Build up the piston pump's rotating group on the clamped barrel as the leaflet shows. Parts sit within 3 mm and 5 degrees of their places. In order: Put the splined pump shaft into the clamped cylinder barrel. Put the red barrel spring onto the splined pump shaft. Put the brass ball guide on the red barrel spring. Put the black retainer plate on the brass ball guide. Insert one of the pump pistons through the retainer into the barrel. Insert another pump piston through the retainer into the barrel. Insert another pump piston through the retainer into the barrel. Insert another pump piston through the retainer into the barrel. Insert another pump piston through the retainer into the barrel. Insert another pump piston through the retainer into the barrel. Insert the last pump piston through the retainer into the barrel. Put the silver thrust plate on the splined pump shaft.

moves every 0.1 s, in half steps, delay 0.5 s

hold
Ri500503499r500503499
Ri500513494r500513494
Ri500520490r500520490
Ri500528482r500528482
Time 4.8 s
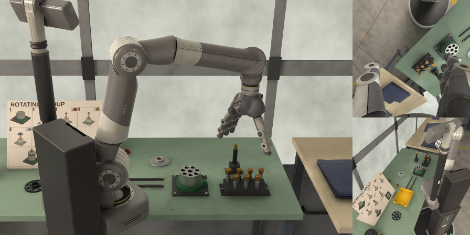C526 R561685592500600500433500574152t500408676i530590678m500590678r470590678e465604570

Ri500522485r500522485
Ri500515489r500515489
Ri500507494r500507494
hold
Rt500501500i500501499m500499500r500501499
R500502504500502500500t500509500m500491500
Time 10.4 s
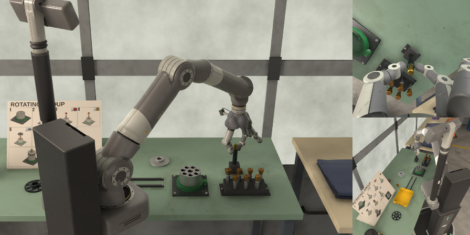C526 R566741675500600500578500563016t500476674i530622660m500516674r470618663e501632612

R500502500
Rt500505500m500495500
R500502500t500505500m500495500
R500502500m500495500
Rt500505500m500495500
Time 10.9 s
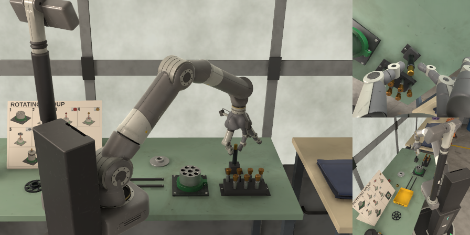C526 R565741675500600500578500563030t500473676i530624658m500525678r470619662e501632612

Rt500502500m500496499
Rt500507497i500495504m500488495r500498502
R500498500t500512495i500493506m500481491r500494505
R500494500t500514494i500493506m500478490r500490508
R500482500i500492506r500491507
R500466500t500514495i500492506r500492506
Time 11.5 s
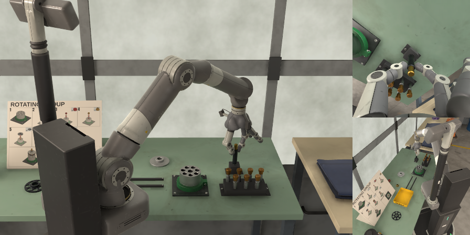C526 R565742675500600500578500563017t500478676i530625657m500519678r470624658e501632612

R499438498i500492506r500492505
R494414494i500492505r500492505
R473408483500502500500i500492505r500492505
R452422471500504500500i500492505r500492505
R430448459500508500500i500492505r500492504
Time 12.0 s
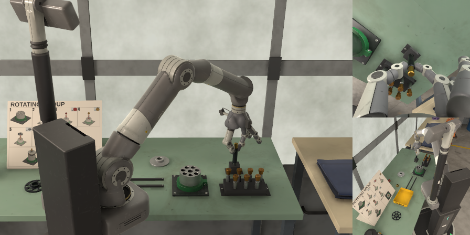C526 R565740675500600500578500563014t500480675i530616664m500517678r470615665e501632612

R412474448500510500500i500492504
R404492444500508500500
R403500445500508500500r500496502
R404506444500510500500i500497501r500496502
R406510443500510500500
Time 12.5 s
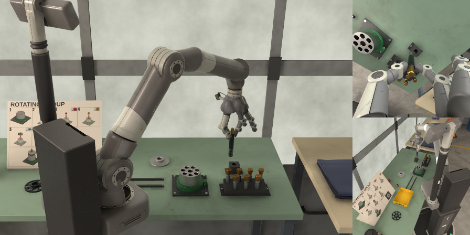C526 R558719670501600500579499561014t500480675i530604672m500517678r470603673e492622605

R411510447500508500500
R421510455500508500500
R444508466
R467506480498502501500
R485502491
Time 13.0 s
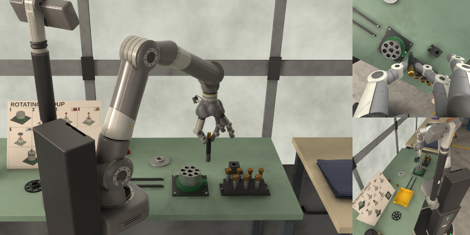C526 R532719655502600501584497554014t500480675i530596676m500517678r470596676e472608590

hold
hold
hold
hold
hold
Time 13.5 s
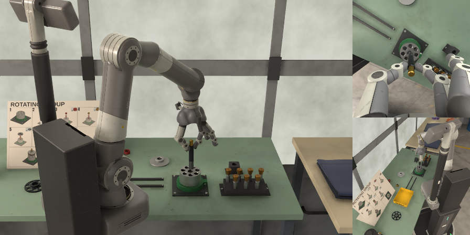C526 R516722646503600502587497549014t500480675i530595676m500517678r470595676e459604579

R500506500499500503500
R501516502
R503528501
R502534499
R499538498
R500540500
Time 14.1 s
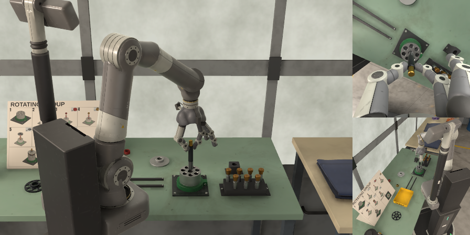C526 R516722646503600501587497549014t500480675i530595676m500517678r470595676e458604579

R500532500
R500520500
R500508500500500500500
hold
hold
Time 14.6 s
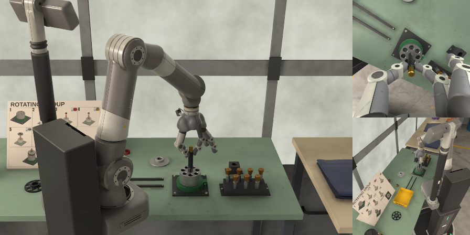C526 R516729646501600501587499549014t500480675i530595676m500517678r470595676e462605583

R500502500t500510496m500484494
Rt500503499m500494498
R499500498t500499500m500501500
R499496498t500498500m500502500
R500484500t500497500m500503500
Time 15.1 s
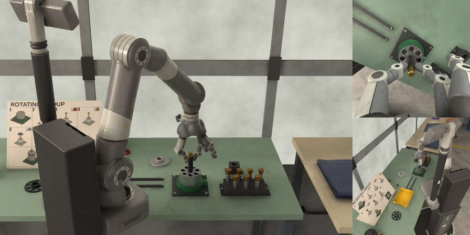C526 R516735646501600501587499549014t500480675i530595676m500517678r470595676e465606586

R500470500t500496500m500503500
R498454501t500490500i500514493m500510500r500514492
R494446506i500520489m500509500r500519489
R479466520i500522486r500520488
R463494535t500497500i500515489r500517488
R444518551i500511491r500512491
R432528561r500508493
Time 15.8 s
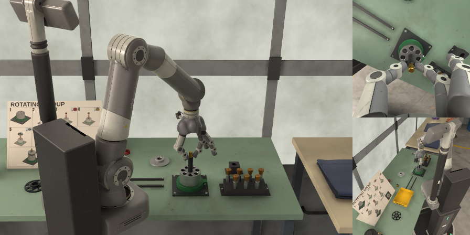C526 R516731646501600501587499549022t500476676i530595676m500522678r470595676e463605584

R426534567i500504496
R423534569i500502498r500502498
R423534569
R425534569501500502500
R424536568i500501500
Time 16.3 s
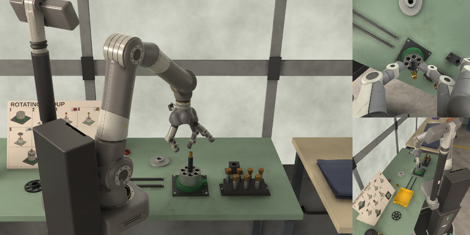C526 R506727655501600500587499549038t500469676i530621660m500530678r470622660e460605584

R425536569
R423534569
R423534569
R424534568
R426534567e494534562
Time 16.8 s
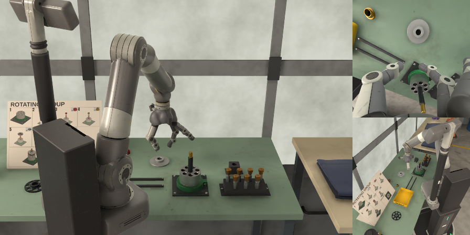C526 R486737674501600500587499549038t500469676i530624657m500530678r470624657e463608596

R424534568
R424534568501500502500
R431532564
R440528556
R457520541
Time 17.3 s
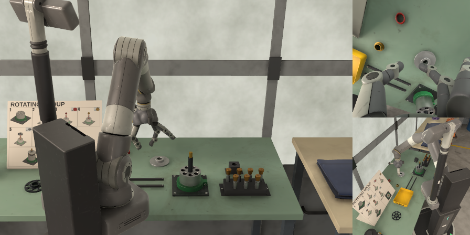C526 R465746694501600500587500549038t500469676i530625657m500530678r470624657e462616614

R472512524
R487504510
hold
hold
hold
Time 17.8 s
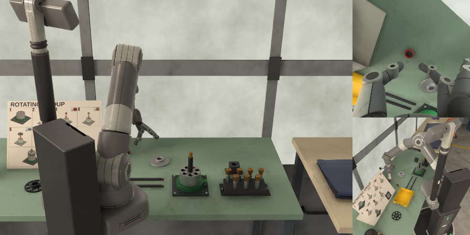C526 R447754710500600499587500549038t500469676i530625657m500530678r470624657e457627631

hold
R502506499
R502514499
R502526499
R499534498
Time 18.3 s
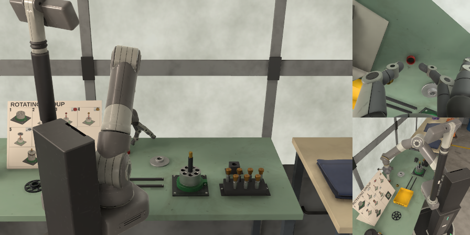C526 R444756713500600500587500549038t500469676i530625657m500530678r470624657e456629634

R499528498
R500518500
hold
hold
hold
hold
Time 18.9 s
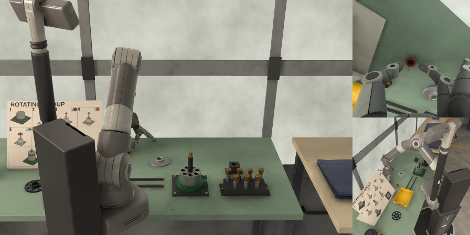C526 R444761713500600500587500549038t500469676i530625657m500530678r470624657e456631636

R500502500t500505500m500495500
hold
R500502500t500505500m500495500
R502502499t500505500m500495500
R502502499t500505500m500495500
R500502500t500505500m500495500
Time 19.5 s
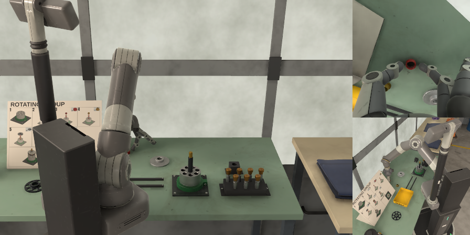C526 R444764713500600500587500549038t500469676i530625657m500530678r470624657e456632637

R500504500t500502500m500496499
Rt500505498i500497502m500491496r500495504
Rt500508497i500493506m500485494r500493506
R500498500i500493506r500492506
R500486500t500509497i500492506m500485495r500492506
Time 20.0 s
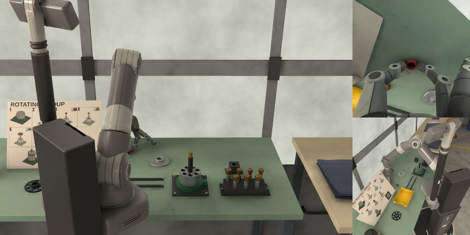C526 R444764713500600500587500549026t500475676i530625657m500524678r470624657e456633637

R503474498i500492506r500492506
R515460486i500492506r500492505
R530452472i500492505r500492505
R550450455500502500500i500492505r500492505
R567456440500504500500i500493504r500492505
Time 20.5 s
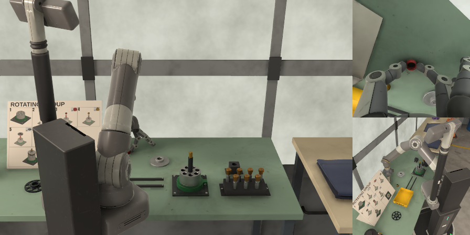C526 R444765713500600500587500549023t500476676i530621661m500522678r470620661e456633637

R572460434i500492504r500492504
R571460433498504501500i500493504r500492504
R572460434i500494503r500493504
R574460433497504499500i500495502r500495503
R574460433
